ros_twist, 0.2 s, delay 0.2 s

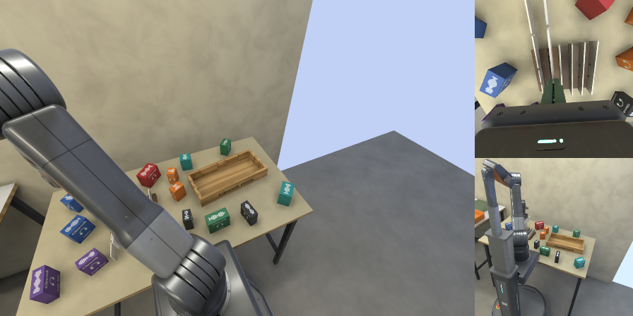R 496 214 127, 1 0 -100, -5 -100 0, 2. Base. Camera -95 -34 769, 64 -32 -70, -44 -90 0

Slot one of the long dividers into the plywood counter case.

twist: {linear: {x: -0.010, y: -0.278, z: 0.012}, angular: {x: 0.01, y: 0.00, z: -0.78}}
gripper: {position: 0.000}
cmd_vel: {linear: {x: 0.000, y: 0.000}, angular: {z: 0.00}}
